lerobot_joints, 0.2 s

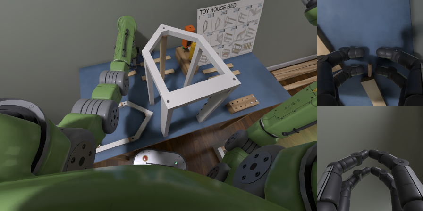R joints 37 -8 67 102 107 -67 -3, 468 -220 571, 66 56 50, -38 -33 87, 0, tips 19 -9 146, 18 4 146, -18 7 146, -18 -6 146. L joints 4 48 10 45 44 -131 -131, 671 248 4, -1 5 -100, 100 10 -1, 17, tips 18 17 131, 18 -17 130, -18 -17 131, -18 17 131. Torso joints 565. Base. Camera 95 8 630, 43 6 -90, 13 -99 0
{"right_j1.pos": 36.6, "right_j2.pos": -8.0, "right_j3.pos": 67.4, "right_j4.pos": 101.8, "right_j5.pos": 106.5, "right_j6.pos": -67.3, "right_j7.pos": -3.2, "right_grip.pos": 0, "right_thumb_x.pos": 18.6, "right_thumb_y.pos": -8.8, "right_thumb_z.pos": 145.9, "right_index_x.pos": 18.4, "right_index_y.pos": 4.2, "right_index_z.pos": 146.3, "right_middle_x.pos": -18.4, "right_middle_y.pos": 6.7, "right_middle_z.pos": 145.9, "right_ring_x.pos": -18.4, "right_ring_y.pos": -6.3, "right_ring_z.pos": 145.9, "left_j1.pos": 3.7, "left_j2.pos": 48.1, "left_j3.pos": 10.1, "left_j4.pos": 45.4, "left_j5.pos": 44.5, "left_j6.pos": -130.6, "left_j7.pos": -131.4, "left_grip.pos": 14, "left_thumb_x.pos": 18.5, "left_thumb_y.pos": 16.8, "left_thumb_z.pos": 130.9, "left_index_x.pos": 18.4, "left_index_y.pos": -16.6, "left_index_z.pos": 130.3, "left_middle_x.pos": -18.4, "left_middle_y.pos": -17.1, "left_middle_z.pos": 130.8, "left_ring_x.pos": -18.4, "left_ring_y.pos": 16.6, "left_ring_z.pos": 130.8, "t1.pos": 564.7, "forward.pos": 0.0, "left.pos": 0.0, "turn_left.pos": 0.0}

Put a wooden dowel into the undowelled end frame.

{"right_j1.pos": 36.6, "right_j2.pos": -8.0, "right_j3.pos": 67.4, "right_j4.pos": 101.8, "right_j5.pos": 106.5, "right_j6.pos": -67.3, "right_j7.pos": -3.2, "right_grip.pos": 0, "right_thumb_x.pos": 18.6, "right_thumb_y.pos": -6.3, "right_thumb_z.pos": 145.1, "right_index_x.pos": 18.4, "right_index_y.pos": 1.3, "right_index_z.pos": 144.3, "right_middle_x.pos": -18.4, "right_middle_y.pos": 3.4, "right_middle_z.pos": 144.7, "right_ring_x.pos": -18.4, "right_ring_y.pos": -2.5, "right_ring_z.pos": 144.2, "left_j1.pos": 3.7, "left_j2.pos": 48.1, "left_j3.pos": 9.9, "left_j4.pos": 45.4, "left_j5.pos": 44.3, "left_j6.pos": -130.3, "left_j7.pos": -131.5, "left_grip.pos": 14, "left_thumb_x.pos": 18.5, "left_thumb_y.pos": 16.7, "left_thumb_z.pos": 130.9, "left_index_x.pos": 18.4, "left_index_y.pos": -16.6, "left_index_z.pos": 130.7, "left_middle_x.pos": -18.4, "left_middle_y.pos": -17.3, "left_middle_z.pos": 130.9, "left_ring_x.pos": -18.4, "left_ring_y.pos": 16.9, "left_ring_z.pos": 130.9, "t1.pos": 564.7, "forward.pos": 0.0, "left.pos": -0.1, "turn_left.pos": 0.0}
